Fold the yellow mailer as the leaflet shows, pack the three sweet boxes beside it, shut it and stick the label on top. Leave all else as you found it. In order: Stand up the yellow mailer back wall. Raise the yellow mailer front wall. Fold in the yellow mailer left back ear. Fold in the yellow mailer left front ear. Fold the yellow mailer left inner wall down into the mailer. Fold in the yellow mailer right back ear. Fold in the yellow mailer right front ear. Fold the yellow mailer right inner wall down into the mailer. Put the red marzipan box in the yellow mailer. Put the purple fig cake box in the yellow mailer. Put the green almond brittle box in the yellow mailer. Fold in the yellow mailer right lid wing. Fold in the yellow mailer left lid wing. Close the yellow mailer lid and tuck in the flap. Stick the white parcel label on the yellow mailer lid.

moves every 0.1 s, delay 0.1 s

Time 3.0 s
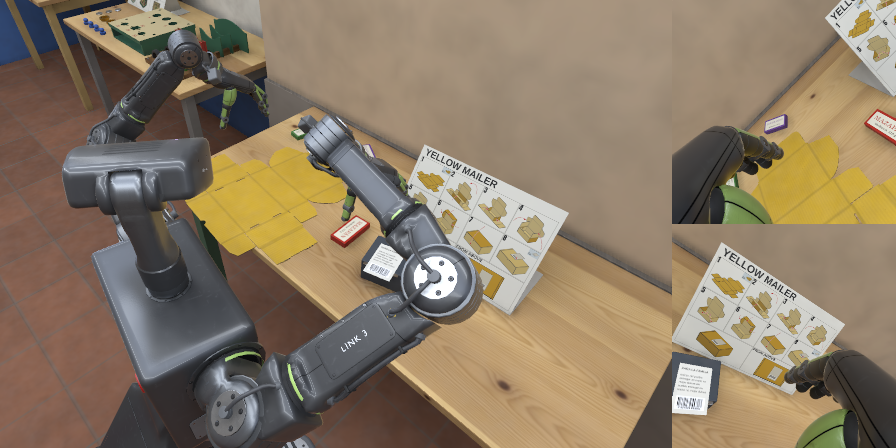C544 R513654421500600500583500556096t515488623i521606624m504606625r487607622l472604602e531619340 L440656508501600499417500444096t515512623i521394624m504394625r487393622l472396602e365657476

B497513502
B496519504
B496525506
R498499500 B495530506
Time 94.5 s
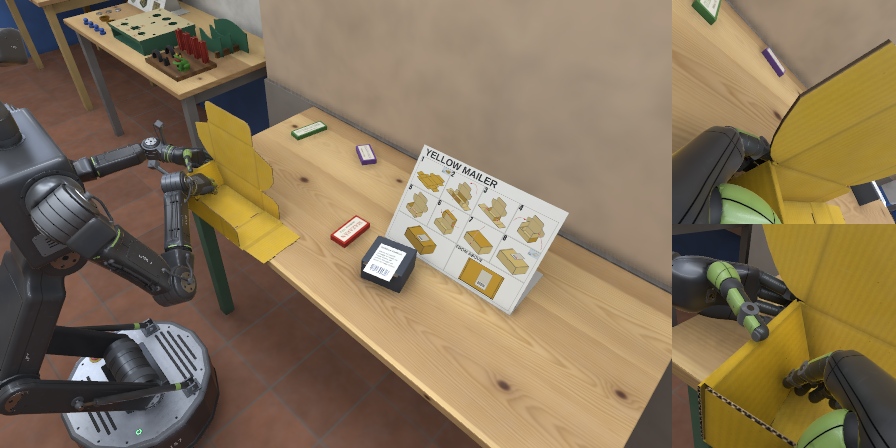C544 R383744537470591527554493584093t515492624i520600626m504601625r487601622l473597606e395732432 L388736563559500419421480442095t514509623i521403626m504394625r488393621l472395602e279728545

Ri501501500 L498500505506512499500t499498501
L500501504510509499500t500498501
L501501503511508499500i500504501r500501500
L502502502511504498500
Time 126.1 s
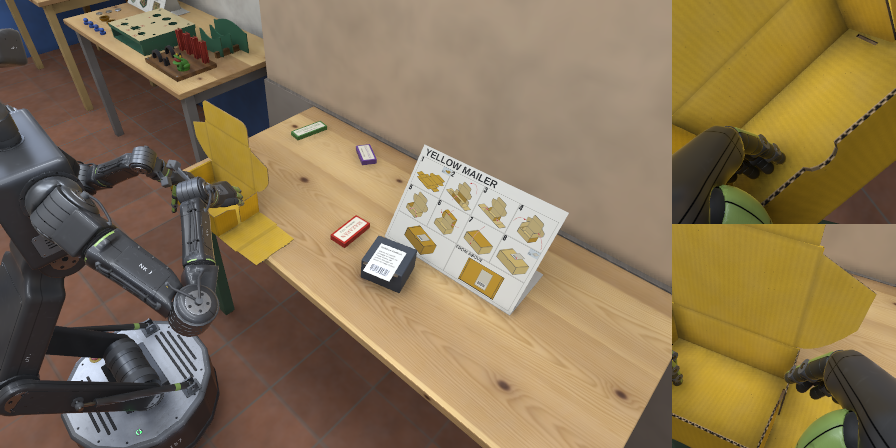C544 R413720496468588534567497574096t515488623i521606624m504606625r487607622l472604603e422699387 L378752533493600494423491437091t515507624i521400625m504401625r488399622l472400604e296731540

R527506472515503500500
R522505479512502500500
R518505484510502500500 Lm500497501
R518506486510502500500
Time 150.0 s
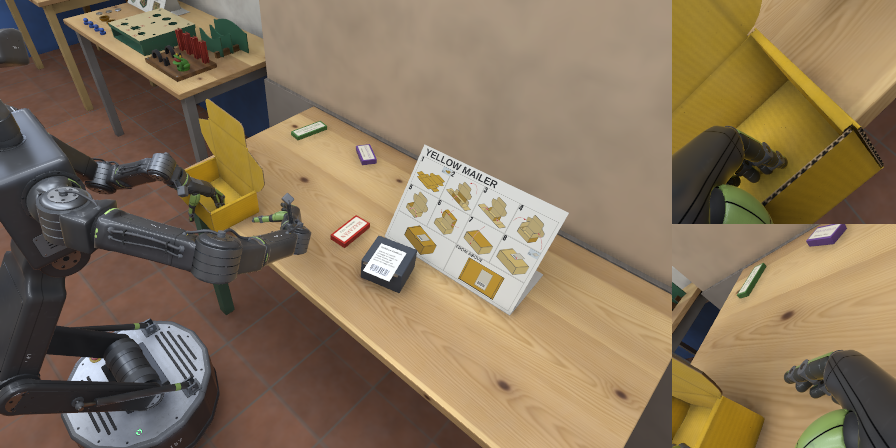C544 R449732502421533552560525576096t515488623i521606624m504606625r488607621l473603603e437673403 L394752520489599492419487443080t515499626i520405627m504402625r488403621l473404606e314728538

Lt500499500i500497499
R498498499501501498500 L498496500t500501499m500502500r500506500l500505502e503497504
R496495496504504492500 L497483500e510488514
R494492492506506486500 L497475502501500499500i500498500l500503502e509484520
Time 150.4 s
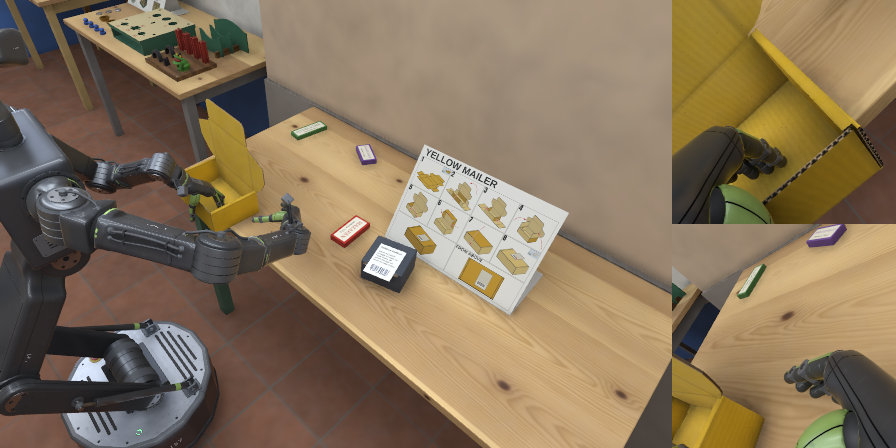C544 R449732502422533552561524576096t515488623i521606624m504606625r488607621l473603603e437673403 L393751520489599492419487443079t515497626i520403627m504402625r488400621l472401605e314727539

R494490490506506484500 L494483506504501494500t500504500m500499501r500499501l500499500e496491517
R493491491507506484500 L491493510506502490500t500508499i501497499m500496500r500495501l500496498
R492491492507506484500 L491497512507502488500t500509499m500496500r500494500l500496498
R493491491507506484500 L492497513507502488500l500496498
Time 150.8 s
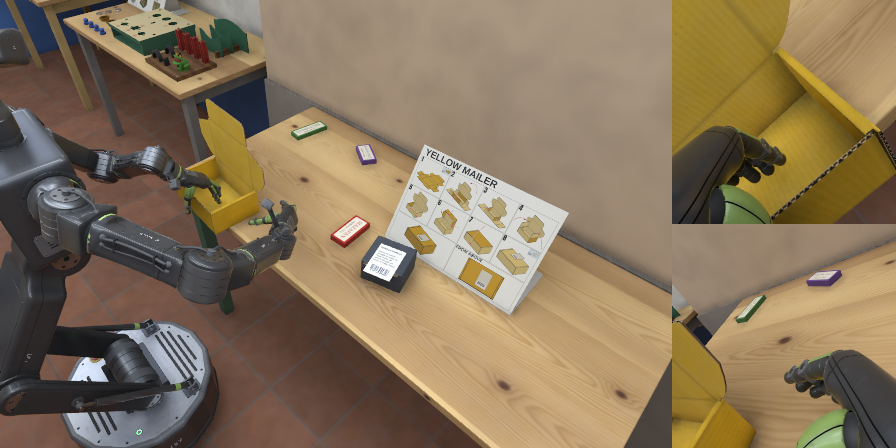C544 R447729499436544563570502571096t515488623i521606624m504606625r488607621l473603603e433674390 L392744523497600498417496444085t515502626i521401626m504402626r488403622l472403606e312723547

R494492491507506485500 L492498513507502489500
R493493492506506485500 L496498513506501491500m500499500
R493493492506506484500e484514481 L505498512503501495500
R493493492507505484500e483516482 L511499512
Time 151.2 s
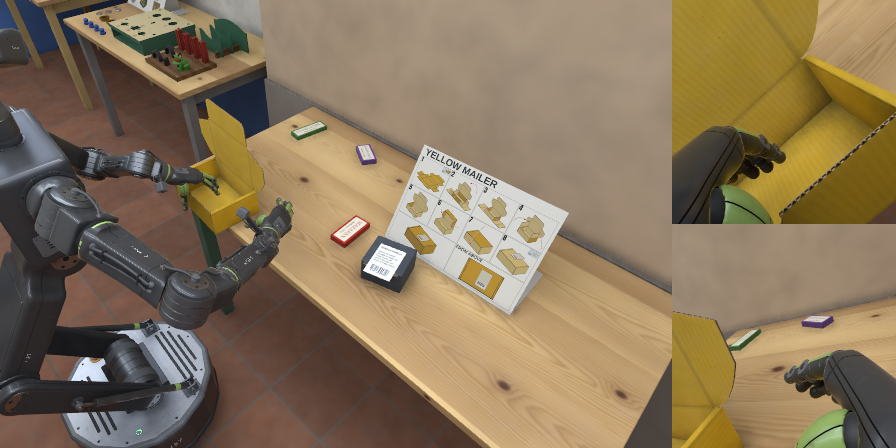C544 R445726495453550573575478563096t515488623i521606624m504606625r488607621l473603603e426678380 L390743529513599508417516447093t515508624i521399625m504399625r488399621l472400605e302724551

R493493493507505485500e482519484 L514499513
R493493494506505486500e480521485 L515499513
R493493493506506485500e477524487 L514498513t500499500
R492493493507506484500 L514498513
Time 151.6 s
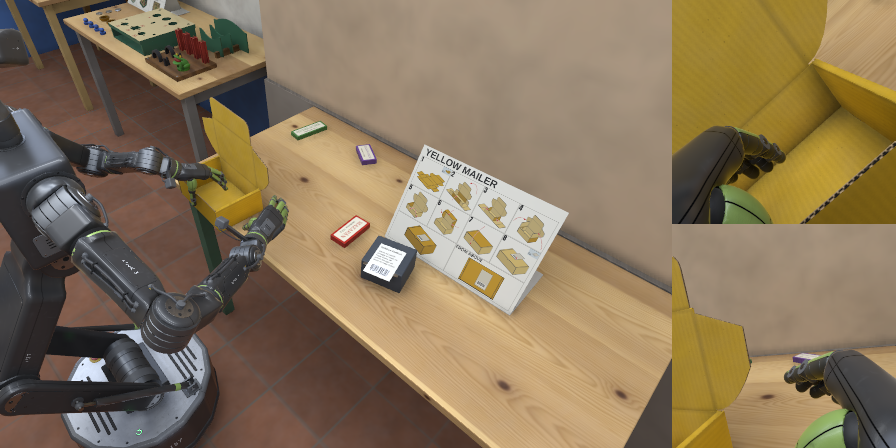C544 R444723492472551581572455553096t515488623i521606624m504606625r488607621l473603603e418686373 L396743535514599509417517447094t515508624i521399625m504399625r488399621l472400605e304722552

R492493492507506484500 L515499514
R493493492507506484500 L513498512
R494493492507506484500 L501491502501500499500
R494493492506505485500 L490484493
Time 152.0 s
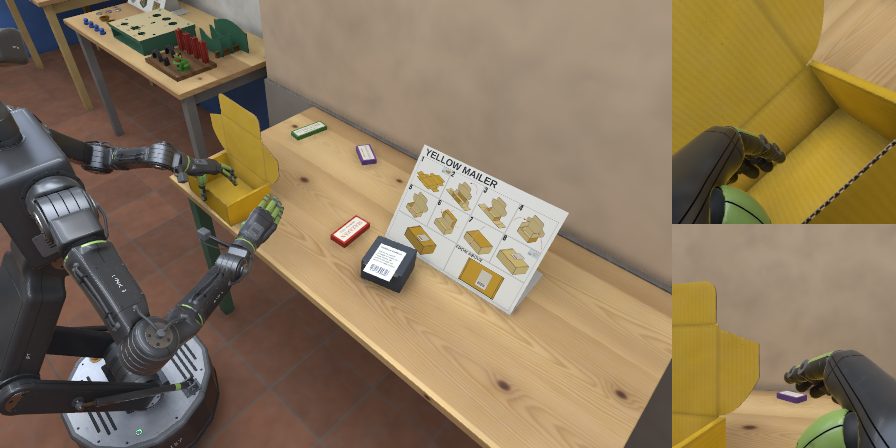C544 R442720488492547588564434540096t515488623i521606624m504606625r488607621l473603603e406698368 L403743541514599509417517447093t515508624i521399625m504399625r488399621l472400605e308720553

R496494491497502490500 L488476492e504495505
R498494491488499495500 L491469495
R499493491483498498500 L493466496
R499494491482497498500 L494468496
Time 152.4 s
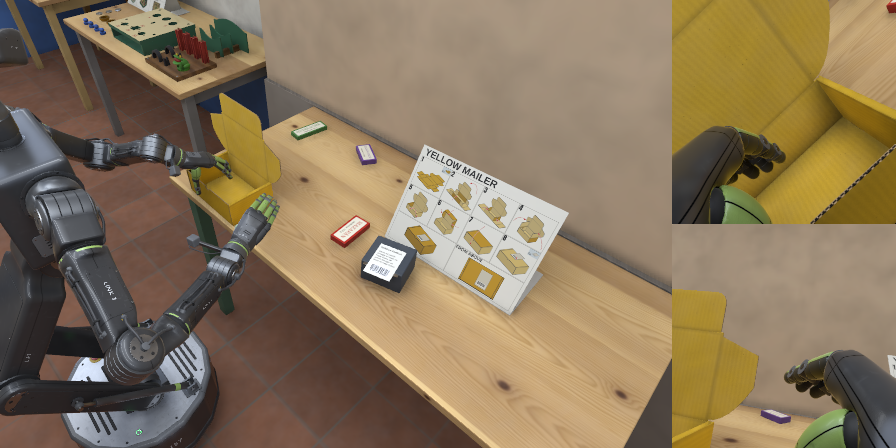C544 R441718484503551586554427541096t515488623i521606624m504606625r488607621l473603603e401699364 L399733538515598509417518448093t515507624i521399625m504399625r488399621l472400605e309718555

R498494490482497498500 L496480498
R498494491483497498500
R499494491483498498500
R499494491483498498500
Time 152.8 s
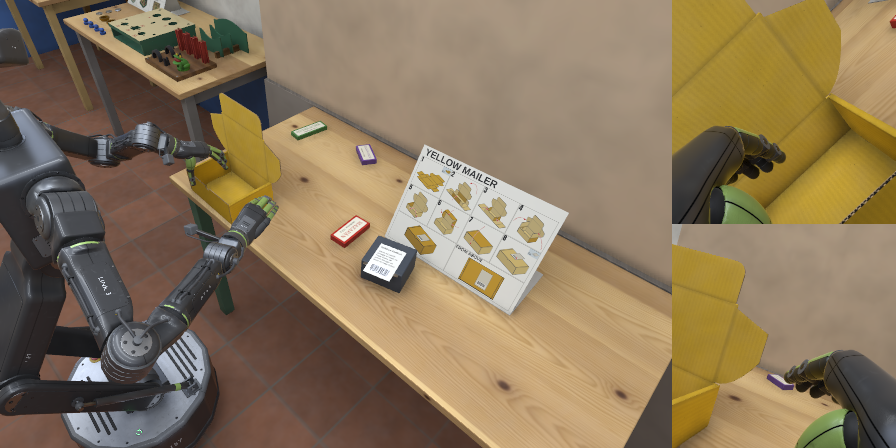C544 R441717479501572570550439562096t515488623i521606624m504606625r488607621l473603603e404688360 L398725537515598509417518448093t515507624i521399625m504399625r488399621l472400605e313716556

R499494491482497498500
R499494491482497498500
R499494491483498498500
R499495492483498498500
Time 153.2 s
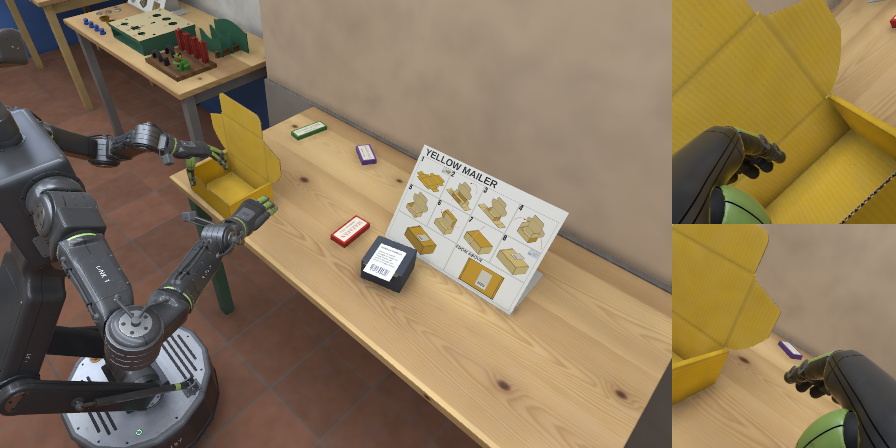C544 R441715474501588548546457578096t515488623i521606624m504606625r488607621l473603603e409675360 L398725537515598509417518448093t515507624i521399625m504399625r488399621l472400605e313716556

R499495491483497498500
R499494491483497498500
R498495491482498498500
R498495492483498498500
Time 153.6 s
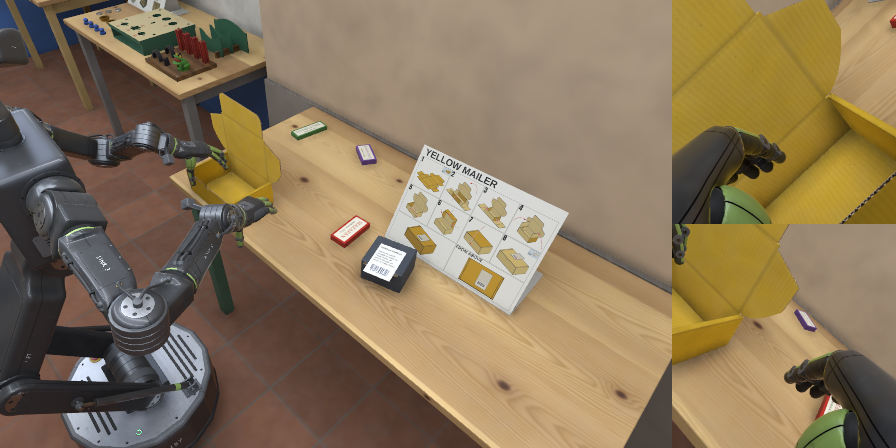C544 R442714469503598521542480589096t515488623i521606624m504606625r488607621l473603603e415664364 L398725537515598509417518448093t515507624i521399625m504399625r488399621l472400605e313716556

R499496496490499499500
hold
R499499499
hold
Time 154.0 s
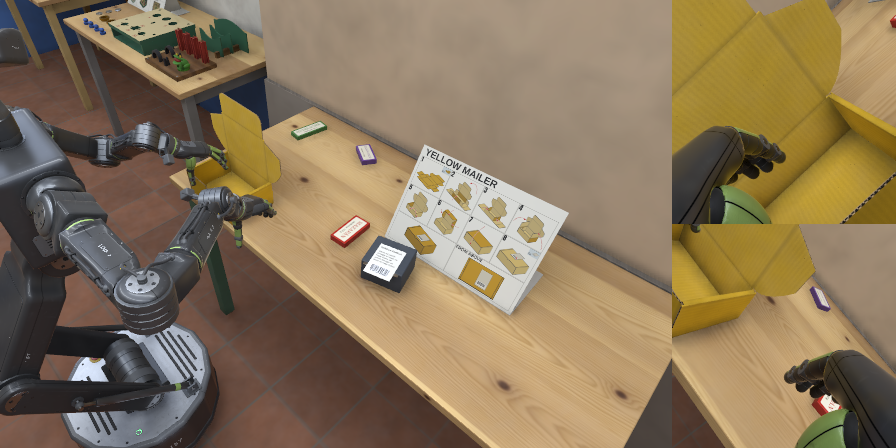C544 R442713467503600508540491591096t515488623i521606624m504606625r488607621l473603603e418659366 L398725537515598509417518448093t515507624i521399625m504399625r488399621l472400605e313716556

hold
hold
hold
L498499501
L497499502
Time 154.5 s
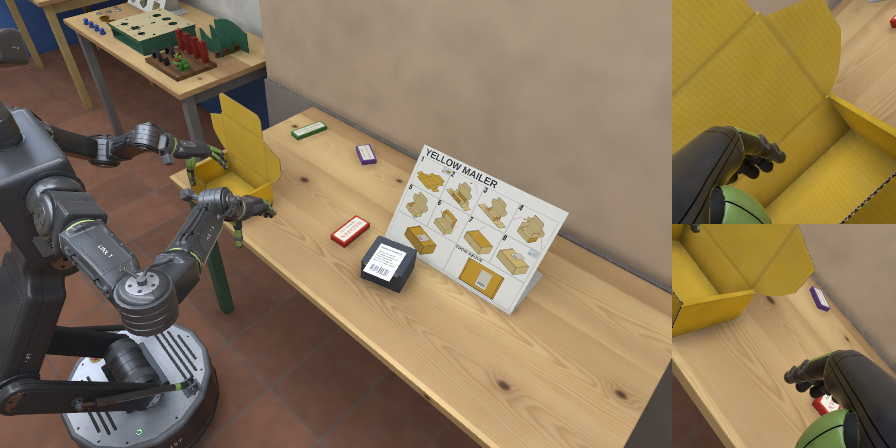C544 R442713466503600508540491591096t515488623i521606624m504606625r488607621l473603603e417659366 L398725537515598509417518448093t515507624i521399625m504399625r488399621l472400605e313716556

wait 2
L499499500
hold
L497504504500500501500
L492516513499499502500
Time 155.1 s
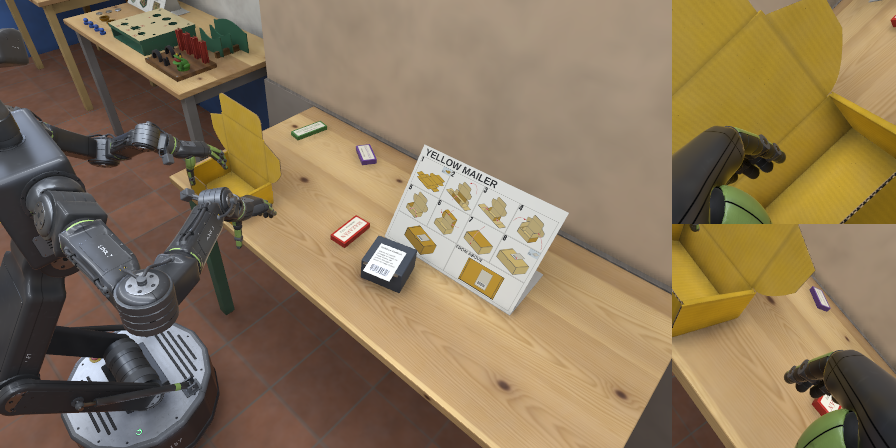C544 R442713466503600509540491591096t515488623i521606624m504606625r488607621l473603603e417659366 L398725538515598509417518448093t515507624i521399625m504399625r488399621l472400605e313716556

L488526520498498502500
L488530522498497502500
L489531519498497502500e477503503
L492533514498498502500e481503501
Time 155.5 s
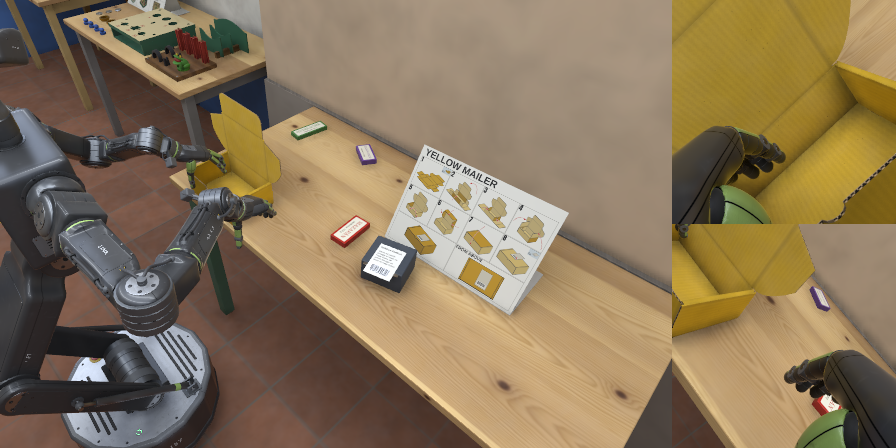C544 R441713466503600509540491591096t515488623i521606624m504606625r488607621l473603603e417659366 L393737546511599507418513444093t515507624i521399625m504399625r488399621l472400605e301718558

L491528511499498502500
L487514513
L483503516
L482499517
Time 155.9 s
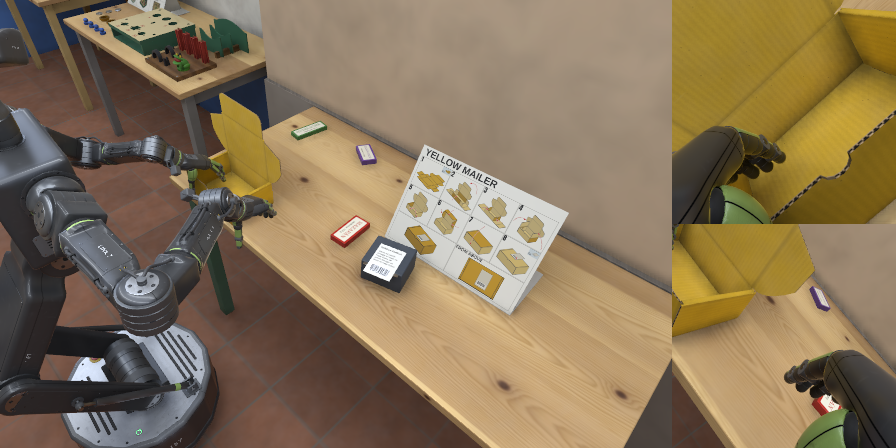C544 R442713466503600509540491591096t515488623i521606624m504606625r488607621l473603603e417659366 L390746551508599506419510442093t515507624i521399625m504399625r488399621l472400605e295718558

L482499517
L483500517
L483500516l499498499
L483500516
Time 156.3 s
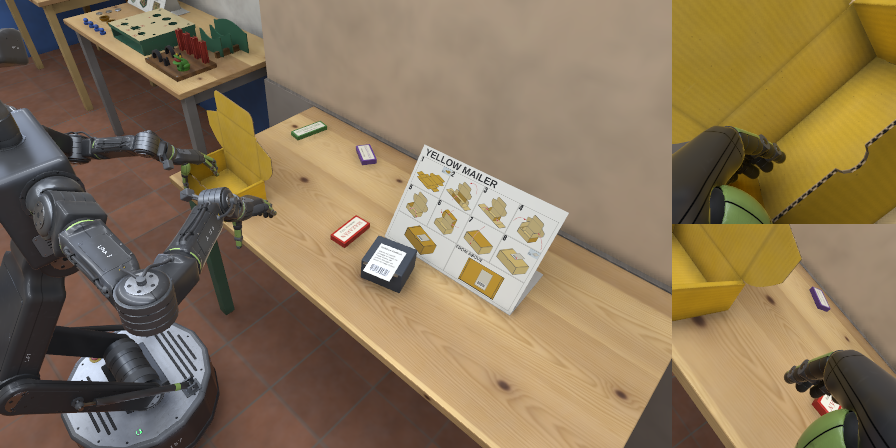C544 R442713466503600509540491591096t515488623i521606624m504606625r488607621l473603603e417659366 L382746558509599506419511442093t515507624i521399625m504399625r488399621l473400605e286716561

L483499517
L482499517
L488497511
L498491501e500494505
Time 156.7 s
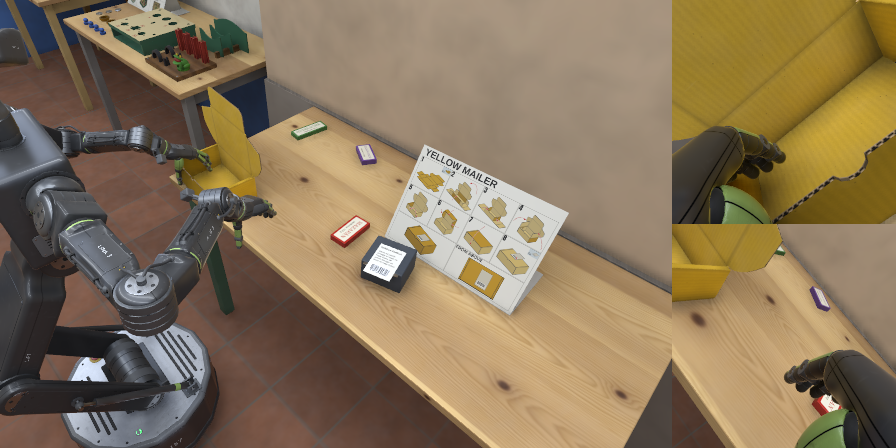C544 R441713466503600509540491591096t515488623i521606624m504606625r488607621l473603603e417659366 L374746566509599507419511442093t515507624i521399625m504399625r488399621l472399604e276711564

L503481494
L502469494l500501500
L499460497
L496457498
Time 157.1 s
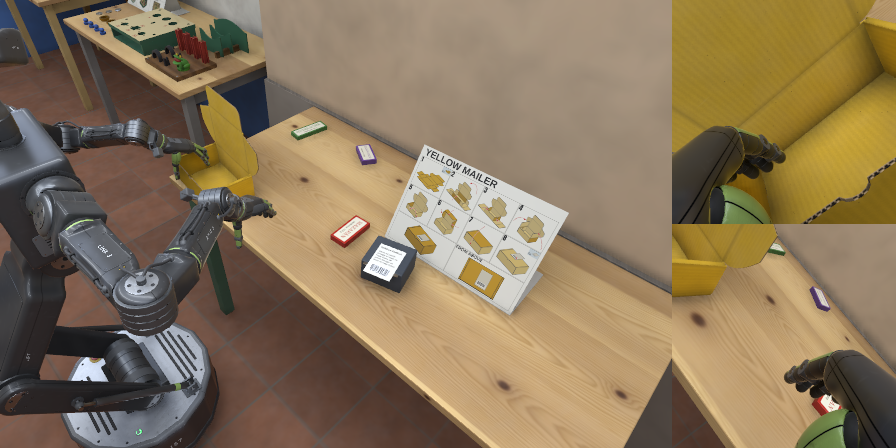C544 R442713466503600508540491591096t515488623i521606624m504606625r488607621l473603603e417659366 L375738565509599506419511442093t515507624i521399625m504399625r488399621l472399604e279709566

L496465499
L498483500l499496498
Ll499496498
L499499500
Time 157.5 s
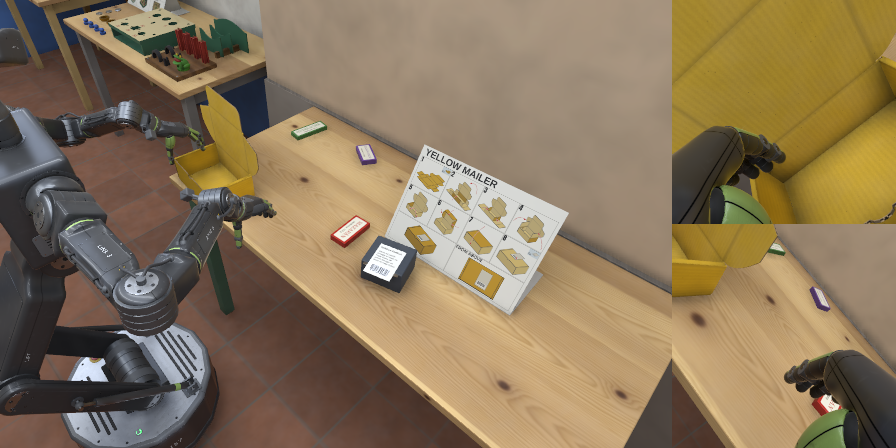C544 R441713466503600508540491591096t515488623i521606624m504606625r488607621l473603603e417659366 L375724564509599506419511442093t515507624i521399625m504399625r488399621l473403606e282705569

hold
hold
L479495509500507501500t500495500i500505500m500505500r500505500l500502501
L459490517500513501500
L450487520499515501500t500497501i500501500m500501500
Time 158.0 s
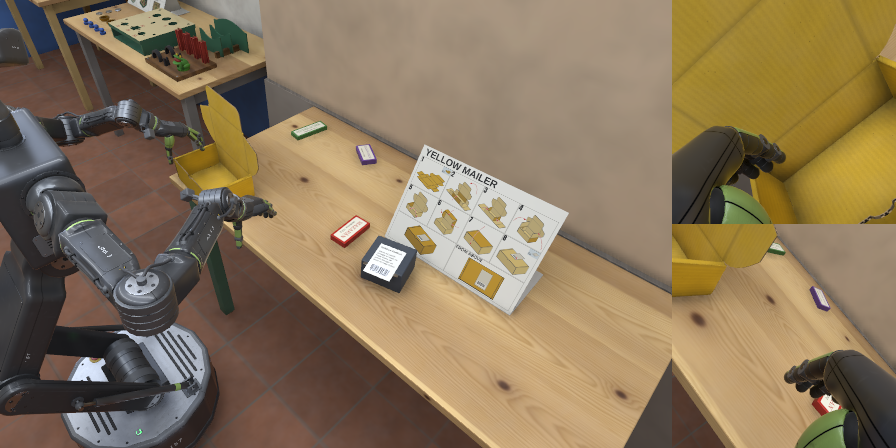C544 R442713466503600509540491591096t515488623i521606624m504606625r488607621l473603603e417659366 L369723567508599506415510448087t515505624i521402626m504401625r488401621l473402606e270699571

L450488519499515501500t500488501i499505501m500503500e432441499
L452488519499515501500t500499500i500501500m500501500e437429492
L457488518499514501500t500501499e449423487
L474492511499508501500
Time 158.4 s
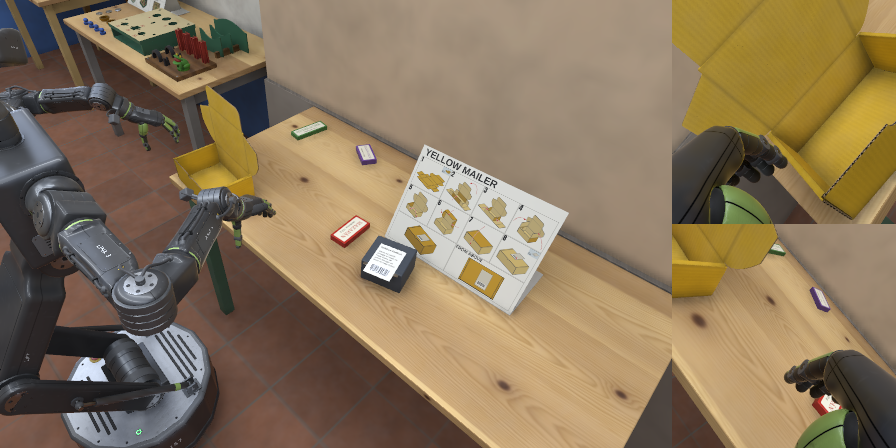C544 R441713467504600509540491591096t515488623i521606624m504606625r488607621l473603603e417659366 L348717576509600503406509468078t515498625i521406626m504404625r488403621l473404606e243669568

hold
Lt500501500
L500499501500500500500
hold
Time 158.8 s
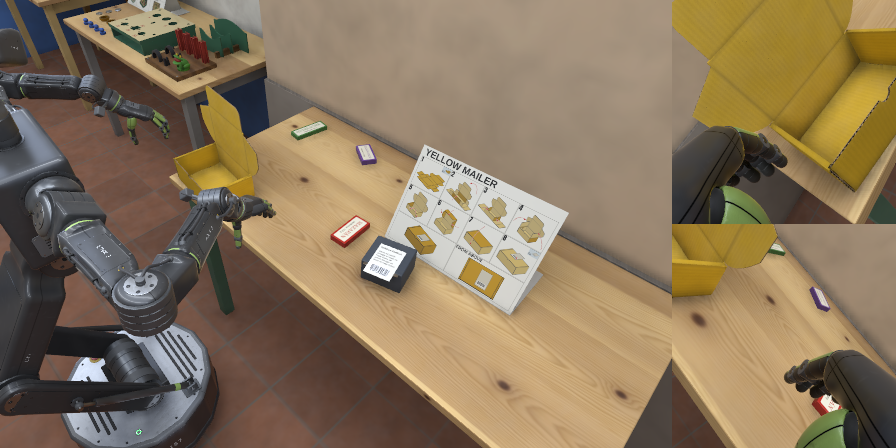C544 R441713466504600508540491591096t515488623i521606624m504606625r488607621l473603603e417659366 L344716577508600502404509472083t515502624i521404626m504404625r488403621l473404606e241665567

hold
hold
hold
L500500499
L501500498
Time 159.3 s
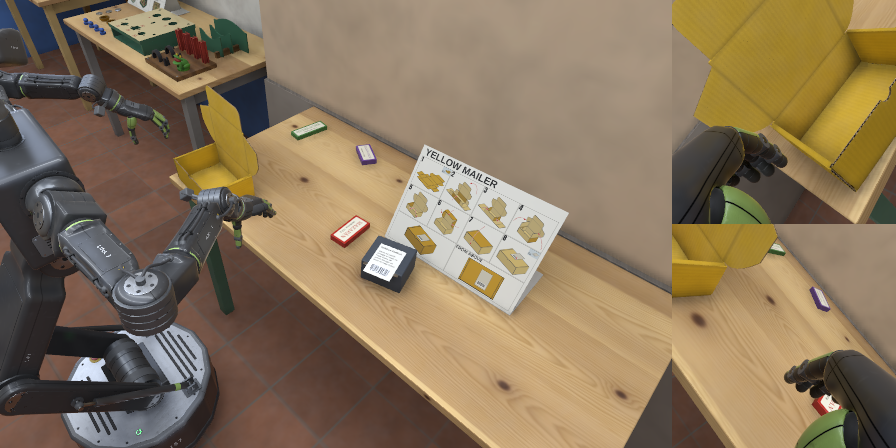C544 R441713466504600508540491591096t515488623i521606624m504606625r488607621l473603603e417659366 L344716578508600502404509472083t515502624i521404626m504404625r488403621l473404606e241665567

hold
hold
L499499500
hold
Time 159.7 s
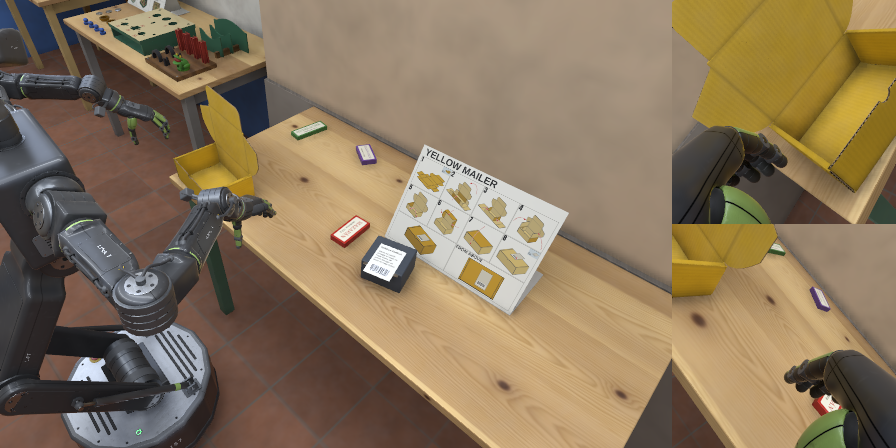C544 R441713466504600508540491591096t515488623i521606624m504606625r488607621l473603603e417659366 L344716577508600502404509472083t515502624i521404626m504404625r488403621l473404606e241665568

B501498500
B503490501
B506479502
B510469504
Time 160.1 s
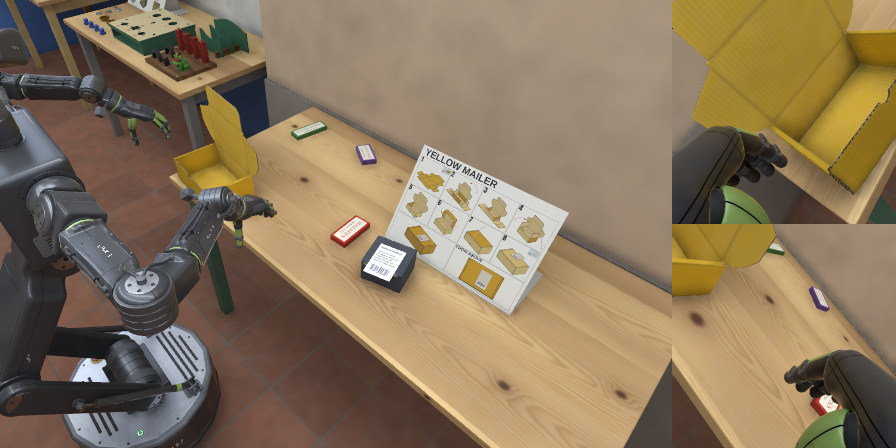C544 R443713466504600508540491591096t515488623i521606624m504606625r488607621l473603603e419659365 L345716577509600502404509472083t515502624i521404626m504404625r488403621l473404606e243665566

B513460504
B515452505
B517445506
B518442506
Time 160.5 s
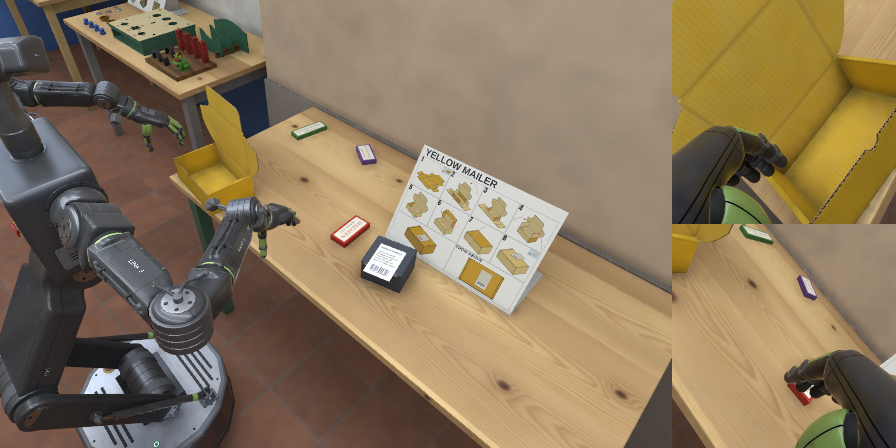C544 R463713455503600509539491592096t515488623i521606624m504606625r488607621l473603603e441660354 L364716564509600502405509471083t515502624i521404626m504404625r488403621l473404606e261665553

B519440506
B519441506
B518441506
B517445506
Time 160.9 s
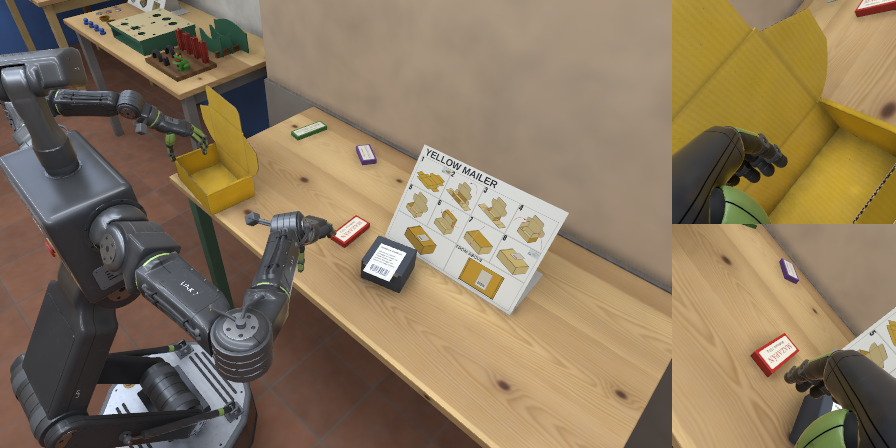C544 R484713445503600509537491592096t515488623i521606624m504606625r488607621l473603603e461659345 L383716553508600503405509469083t515502624i521404626m504404625r488403621l473404606e278665541

B515451505
B513459504
B510468504
B507477503
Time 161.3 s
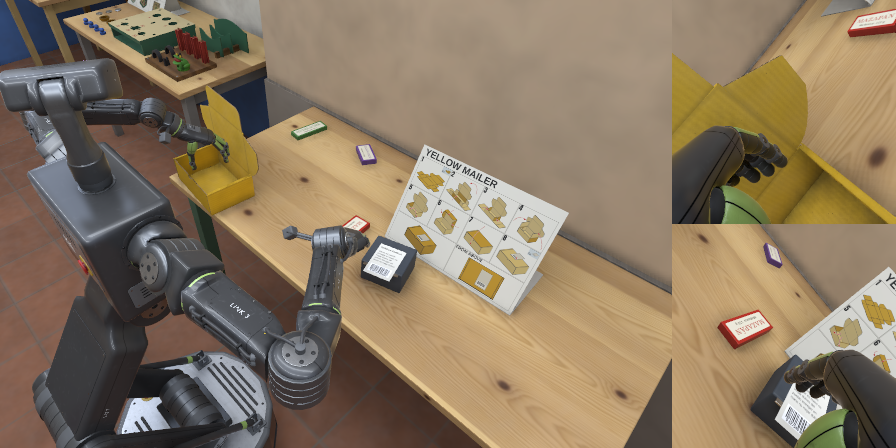C544 R503713436503600509536491593096t515488623i521606624m504606625r488607621l473603603e482659336 L401715542508600503406509468083t515502624i521404626m504404625r488403621l473404606e296665528

B504488501
hold
hold
hold
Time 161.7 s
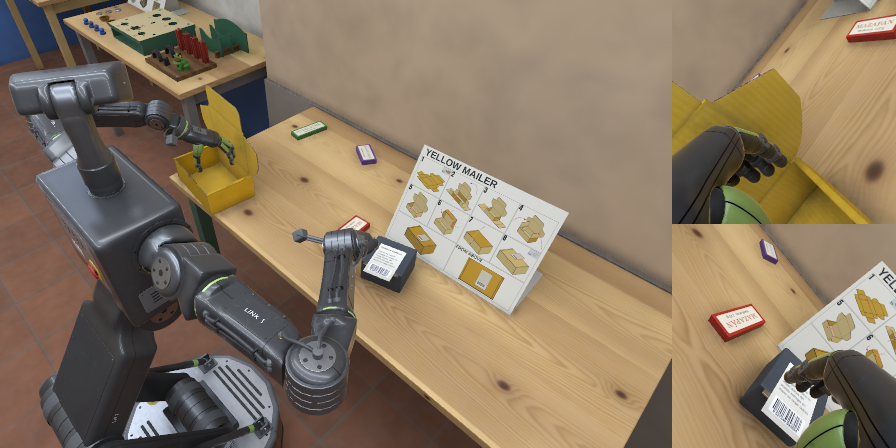C544 R507713435503600509535491593096t515488623i521606624m504606625r488607621l473603603e488659333 L404716540508600503406509467083t515502624i521404626m504404625r488403621l473404606e301664525

hold
hold
hold
hold
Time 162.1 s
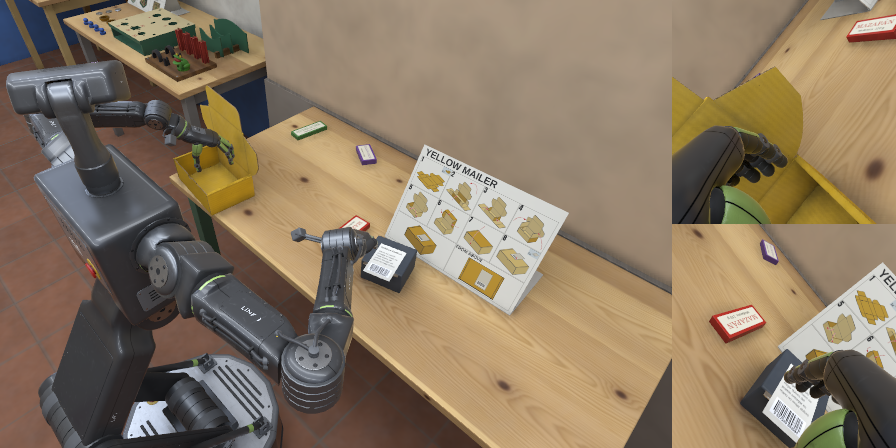C544 R507713435503600509536491593096t515488623i521606624m504606625r488607621l473603603e488659333 L404716540508600503406509467083t515502624i521404626m504404625r488403621l473404606e301665525

hold
hold
L513497481503506500500
L528495462506513500500
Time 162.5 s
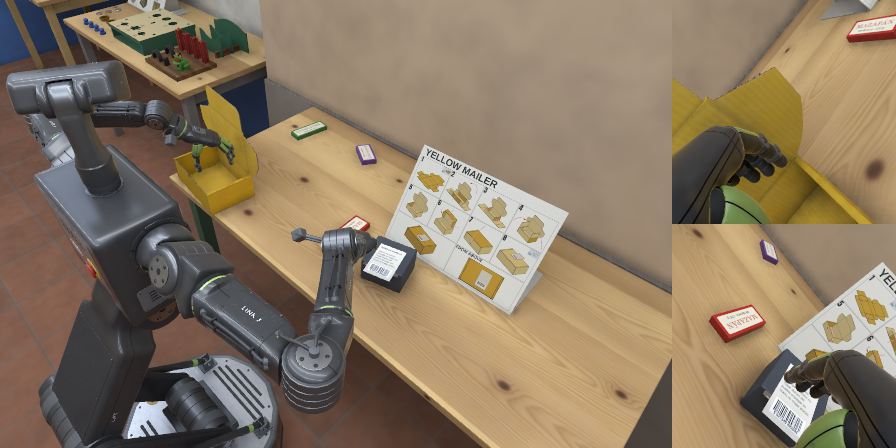C544 R507713435503600509536491593096t515488623i521606624m504606625r488607621l473603603e488659333 L404716540508600503406509468083t515502624i521404626m504404625r488403621l473404606e301665525

L534494455507515500500
L535496457506515500500
L538498461506515500500
L542500465507516500500
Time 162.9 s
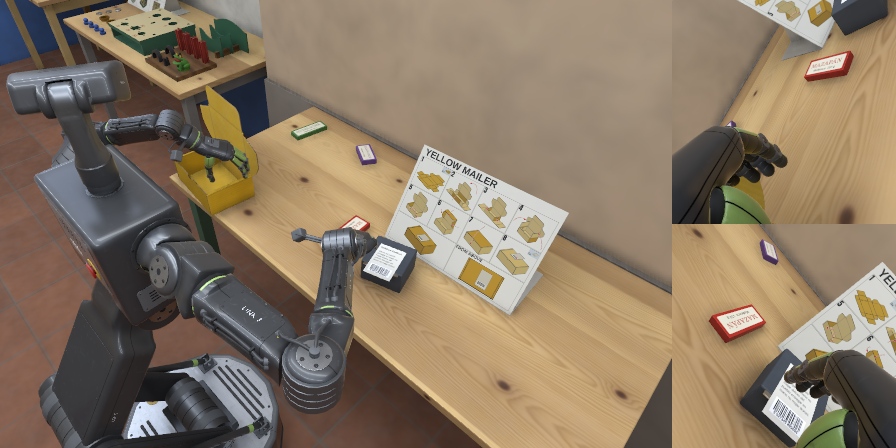C544 R507713435503600509536491593096t515488623i521606624m504606625r488607621l473603603e488659333 L420714521510599510401510491083t515502624i521404626m504404625r488403621l473404606e317686530

L547504474506516500500
L550508483506515500500
L551511489506515499500
L552512494506515499500
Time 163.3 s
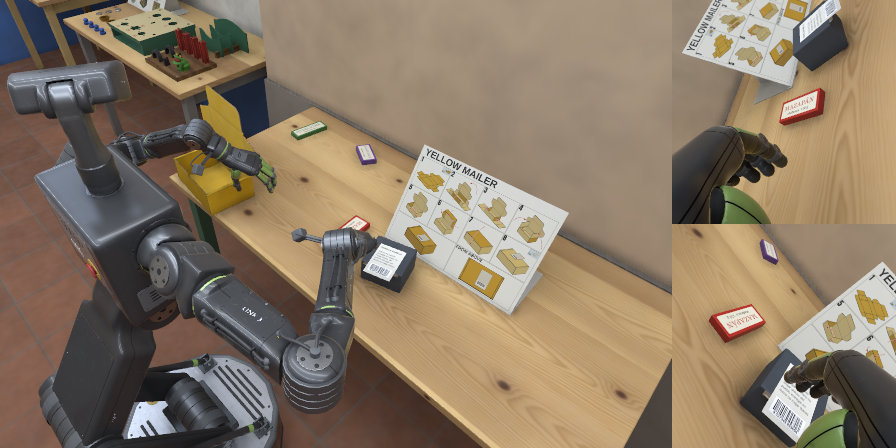C544 R507713435503600509536491593096t515488623i521606624m504606625r488607621l473603603e488659333 L441718511512598517402509516083t515502624i521404626m504404625r488403621l473404606e344700533

L552512496506515500500
L551513497506515500500
L551513497506515499500
L551513497506515499500
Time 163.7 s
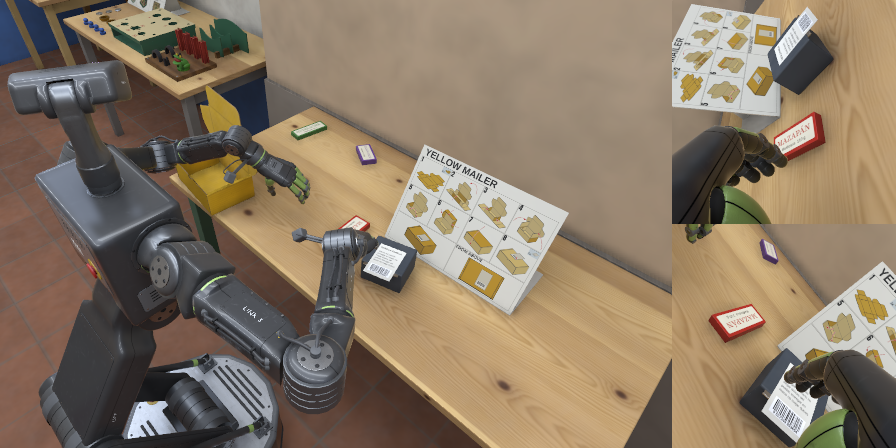C544 R507713435503600509536491593096t515488623i521606624m504606625r488607621l473603603e488659333 L465724509516596522408506539083t515502624i521404626m504404625r488403621l473404606e366702530

L552513498506515499500
L551513498505515499500
L551513498505515499500
L547512498505514499500
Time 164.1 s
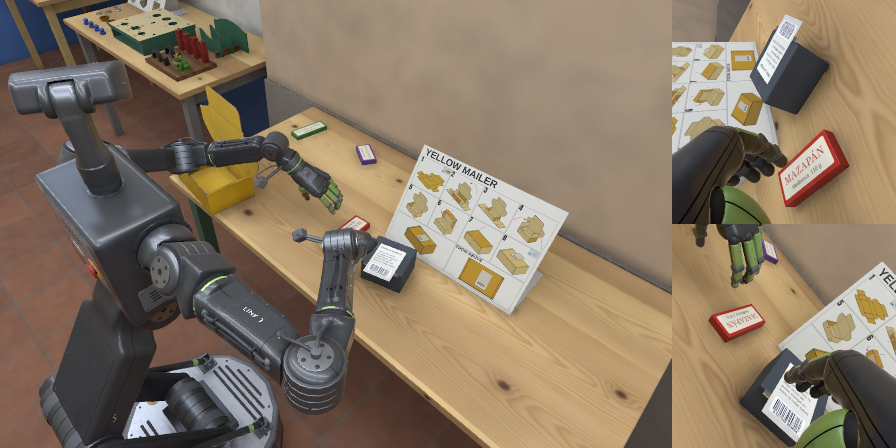C544 R507713435503600509536491593096t515488623i521606624m504606625r488607621l473603603e488660333 L488730508521594526419502559083t515502624i521404626m504404625r488403621l473404606e386699524

L528507499503509498500
L508502501501503498500
hold
hold
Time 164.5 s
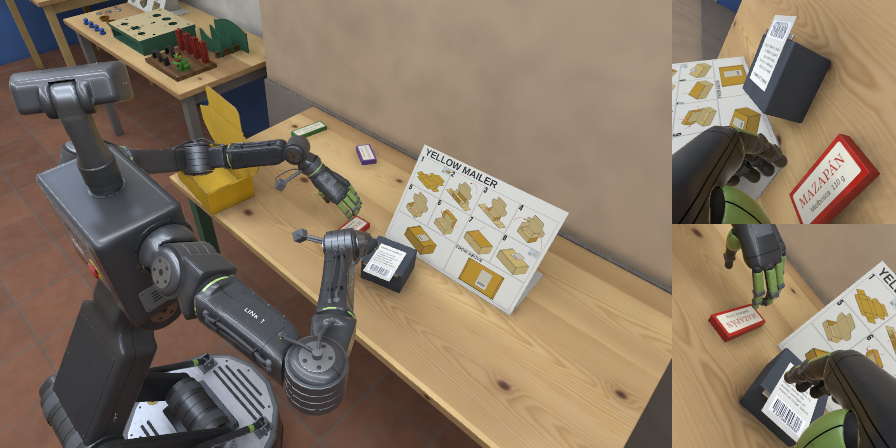C544 R507713435503600509536491593096t515488623i521606624m504606625r488607621l473603603e488660333 L499733507525593528427500568083t515502624i521404626m504404625r488403621l473404606e398696518

hold
hold
L499499501
L499499501
